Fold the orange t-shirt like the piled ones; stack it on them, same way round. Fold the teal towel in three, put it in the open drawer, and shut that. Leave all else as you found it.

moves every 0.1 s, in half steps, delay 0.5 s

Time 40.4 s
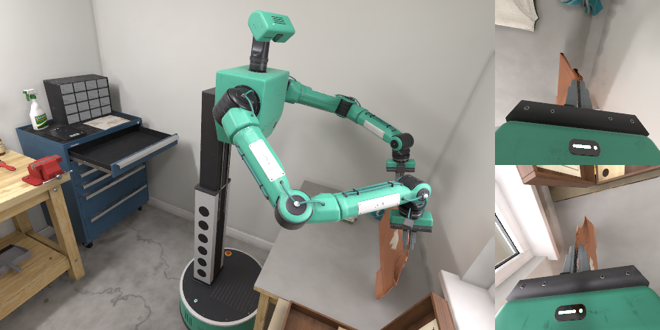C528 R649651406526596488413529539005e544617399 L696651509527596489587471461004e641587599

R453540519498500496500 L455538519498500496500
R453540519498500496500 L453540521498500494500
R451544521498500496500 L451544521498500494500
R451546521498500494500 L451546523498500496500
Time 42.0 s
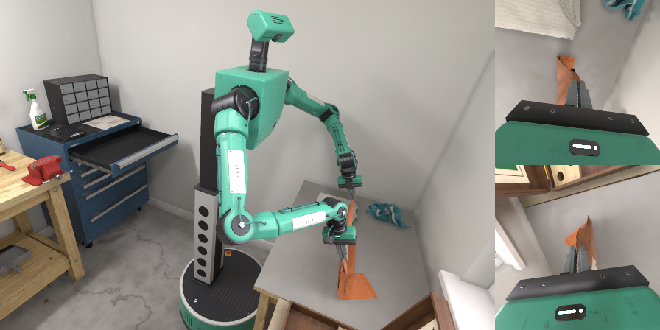C528 R611688423538591483417542537005e504635397 L657688526539591483583458463004e629606622

R455544519496500496500 L455546519498500494500
R455544519498500494500 L455544519498500494500
R455544519498500494500 L455542519498500494500
R455540517498500496500 L457540520498500494500
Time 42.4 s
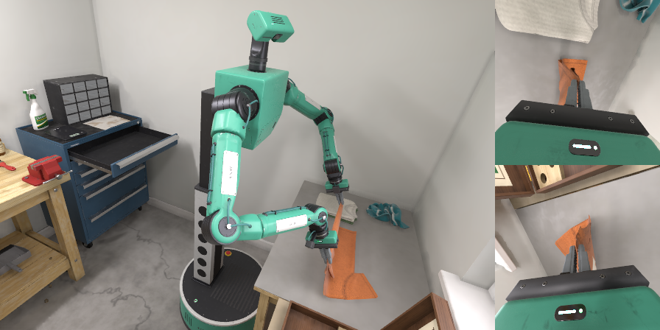C528 R600699428542589481419546536005e493638399 L647699531542589482581454464004e624612625

R459538518498500496495 L459538520498500496500
R461536518498500496500 L461536518498500496500
R463534518498500496500 L463534516498500496500
R463532516498500496500 L463532516498500496500
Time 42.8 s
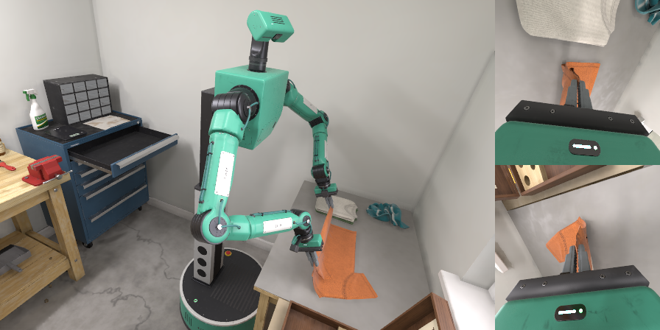C528 R591709433546587480421550535005e485640402 L637709535546587480579450465004e619619627

R465528516498500496500 L465528516496500496500
R467526514498500496500 L467526514498500496500e486516501
R469524514498500496500 L467526514498500496500
R467526514 L467524514
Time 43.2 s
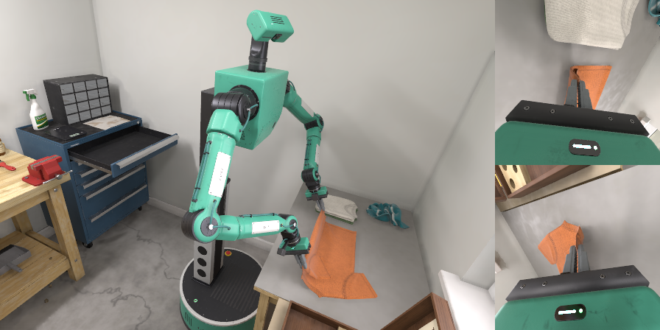C528 R583717436548585479422552535004e478642405 L629717538548585479578447465004e614624629

R469524514 L467524514
R469520514 L471522514
R469520512 L469520514
R471518510 L471518512
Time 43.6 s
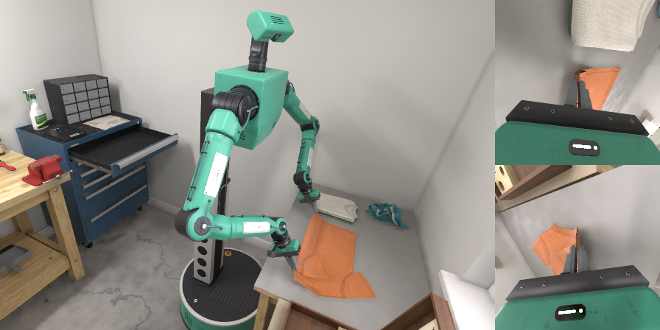C528 R575725439551583478424555534004e473644408 L621725542551583478576444466004e610629630

R482512507 L482510507
L494502504
hold
hold
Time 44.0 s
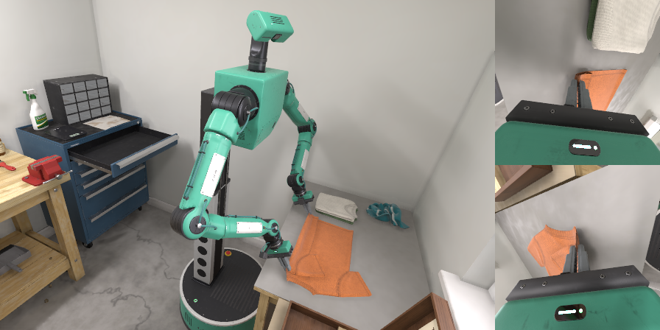C528 R569730442551583477424556534004e469645411 L616730544552582477575443467004e606632631

hold
hold
L500498500
hold
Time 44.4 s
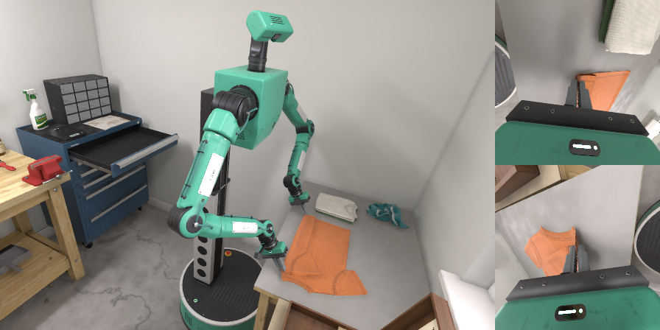C528 R564733444551583477424556534004e466645413 L611733546552582477575443467004e604634631

hold
hold
R498498502500500500520 L498498500500500500520
hold
hold
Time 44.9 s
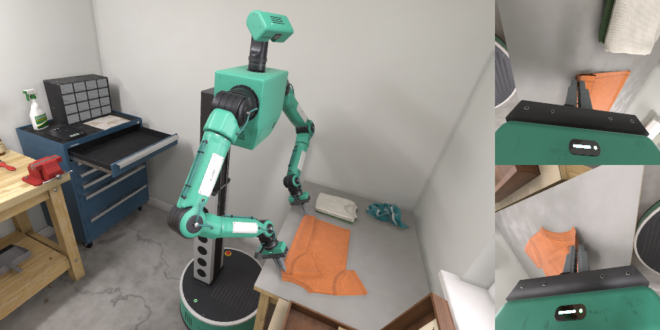C528 R565733444551583477424556534004e467645413 L611733546552582477575443467004e604634631

hold
hold
hold
hold
hold
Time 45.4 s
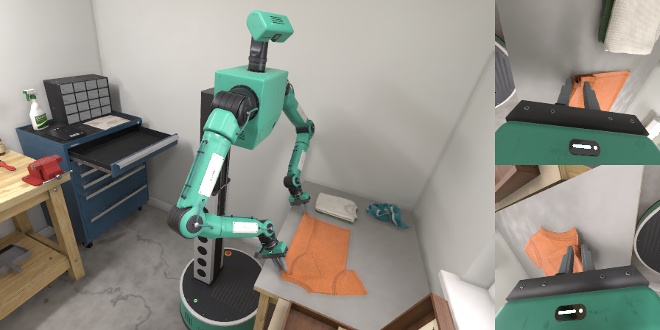C528 R565733444551583477424556534024e467645413 L611733546552583477575444466024e604634631

hold
hold
R500500500
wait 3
R486480505 L488482507
R475460511 L477466513
R477452511500500502500 L477458513502500502500e507480516
R487450509502500506500 L486456507502500504500e513476513
R504444504503500510500 L498450502504500508500e521470511
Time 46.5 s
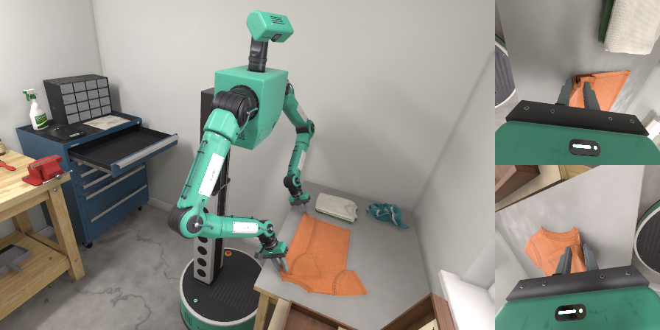C528 R565733444551583477424556534024e467645413 L611733546552583477575444467024e604634631

R516436501507500516500 L506444496507500514500
R524430497509500521500 L518436493509500519500
R532426498509500523500 L525432489509500521500
R540424496511500525500 L529428486509500523500
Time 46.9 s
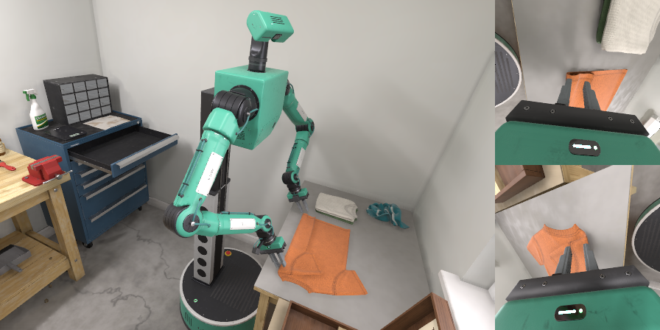C528 R561727446551583477424555534024e464642411 L608727548551583478576444466024e604631634

R546428493511500525500 L533428484511500523500
R555434489509500521500 L539432482511500521500
R559440485507500514500 L545438481509500519500
R563442482507500512500 L549442479507500516500e537456482
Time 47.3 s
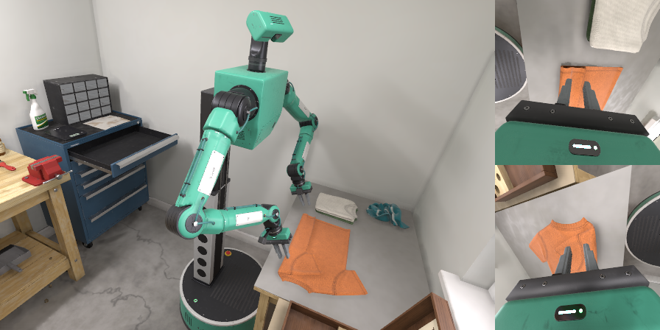C528 R564713446541589481419545536024e468639405 L609715547543588481581453464024e609624636

R567444482505500514500 L551444477505500514500e535458478
R571448478505500514500 L555448475505500514500
R575454478505500512500 L560452473505500514500
R575458476505500510500 L560458473505500512500
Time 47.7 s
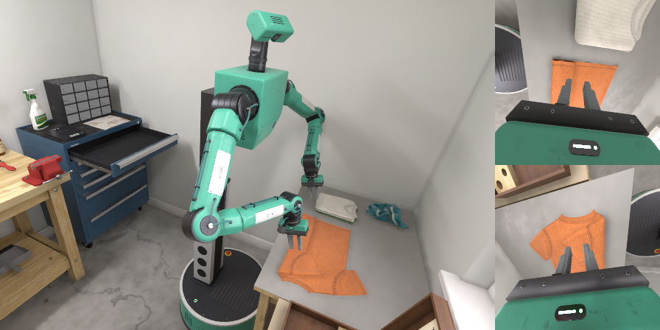C528 R574698444526596488412528539024e482639400 L617700544528595488587469461024e617614635

R573464478503500510500 L558462473505500510500
R569470478503500510500 L557468475505500510500
R567476478504500508500 L555472475505500510500
R563482480504500506500 L549478477504500508500
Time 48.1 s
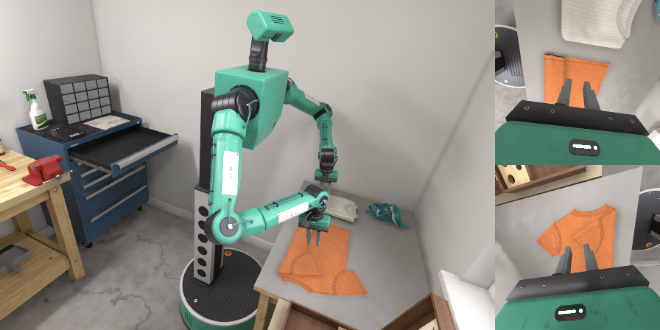C528 R589687440516598493410517540024e498638400 L628689539517598492590481460024e624606631

R559484481504500506500 L547480479504500506500
R555488481502502506500 L545484481504500506500
R551490483502500506500 L541486480502500506500
R531494490 L525490489
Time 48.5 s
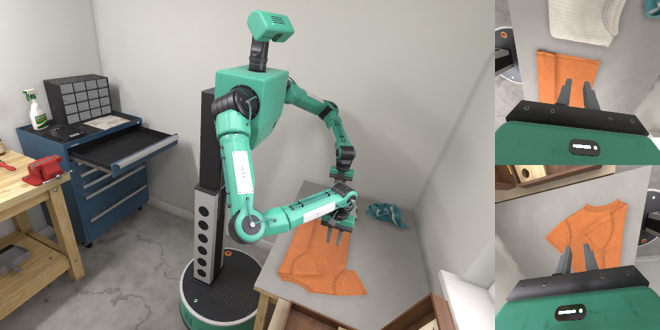C528 R605679435507600496409508540024e516636401 L641681533508600496591491459024e630601624

hold
hold
hold
hold
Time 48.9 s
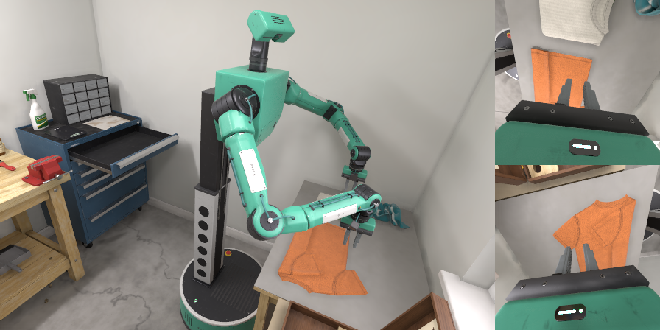C528 R618676430502600499409502541024e529633404 L652677528502600499591498459024e633600617

hold
R500500500 L500502498502500500500
R500500500
hold
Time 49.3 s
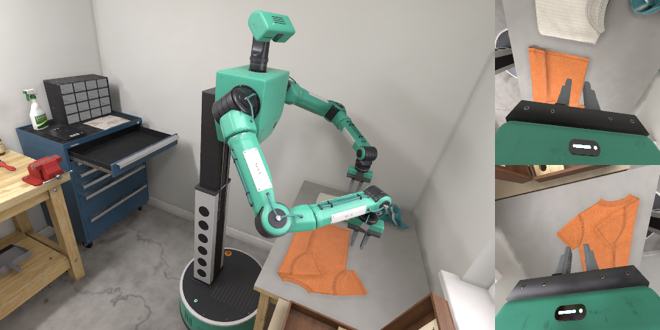C528 R623676429500600500409500540024e533632405 L656676527500600500591500459024e634599615

hold
hold
R498502500 L498502500
R498514500e506512500 L500514500e504510494
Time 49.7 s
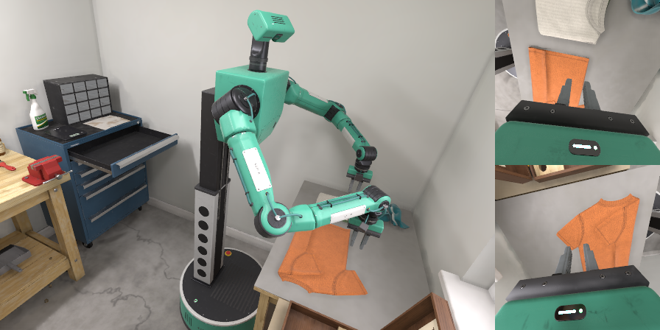C528 R623676429500600500409501541024e533632405 L656676527500600500591500459024e634600615

R498528500e506530500 L498530500e504526496
R498542500e506542502 L498542500e502542496
R498550500e504544504 L498550500e498550496
R496548502e504542504 L498548502e500548496
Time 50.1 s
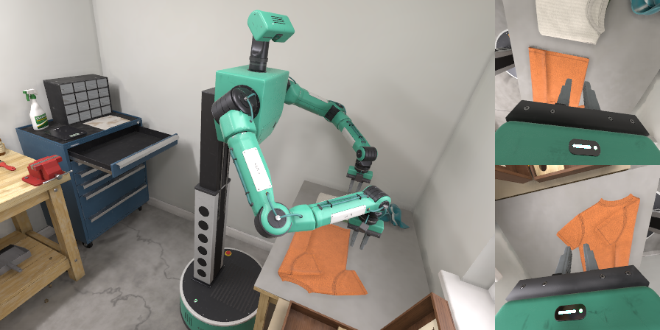C528 R623676429501600499409501541024e533632405 L655676527500600500591500459024e634600614

R496540502e504540502 L496540502e500542496
R498534500e506538502 L498534500e502538496
R498536500e506538502 L498536500e502540496
R498538500e506540502 L498538500e500542496
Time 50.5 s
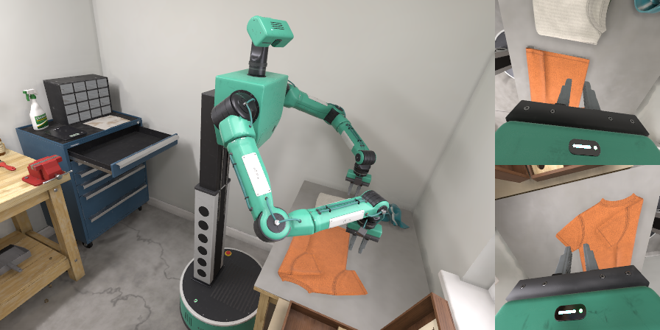C528 R623682429500600499409501541024e533638405 L656682526500600500591500459024e635604614

R498538500e506540502 L498538500e500542496
R498532500e506538500 L498532500e502538498
R498518502e508530500 L498518500e502530498
Le502514498
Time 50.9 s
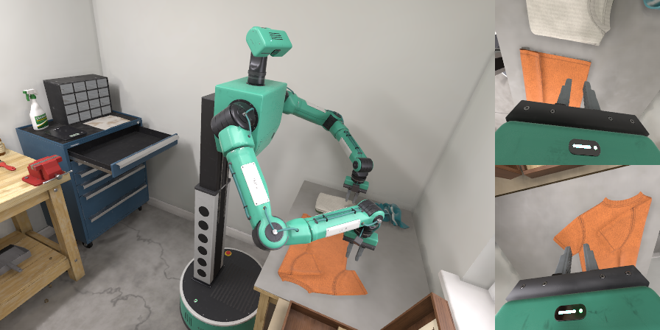C528 R623692429500600499409501541024e533646405 L656692527500600500591500459024e634614614

hold
hold
hold
hold
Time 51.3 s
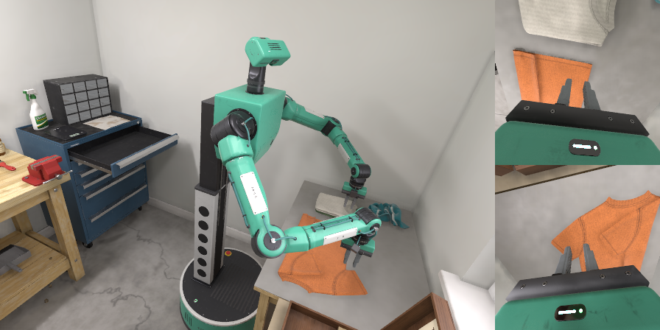C528 R623700429500600500409501541024e533655405 L656700526500600500591500459024e634622614

R516510501500500500510 L504512498500500500509
R534518502 L508522494
R544524504 L513530491
R546528505500502500500 L515534491
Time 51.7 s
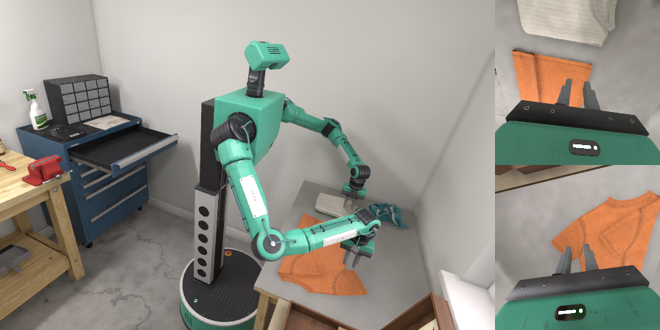C528 R623700429501600499409501541024e533657405 L656701527500600500591500459024e635624614

R548536503 L515542491
R548542503500500500500 L513546491498500500500
R544550504 L510550493
R540552504 L510550495
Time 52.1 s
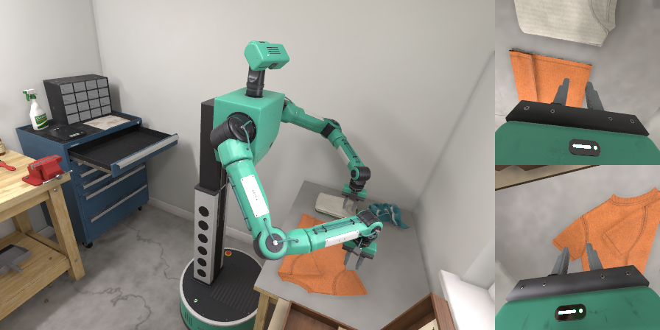C528 R626703429500600500409500540034e536657407 L657703526500600500591500459033e635625613

R530554502 L504552496
R520554501 L502548496
R510550501 L498544498e495518478
R504546500 L498538500
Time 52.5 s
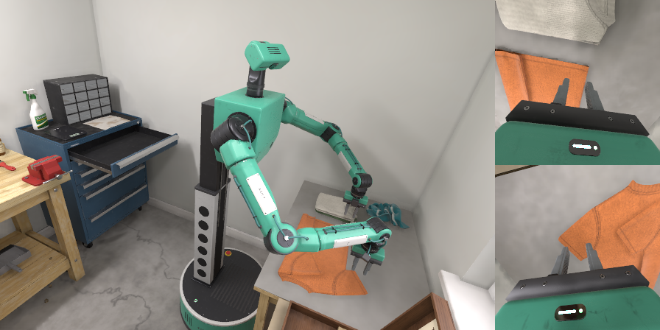C528 R637711430499600500409499541034e545657413 L660712524500600500591500459033e634629609

R502542500 L498534500
R500538500 L496528500
R498522500 L498514500
hold
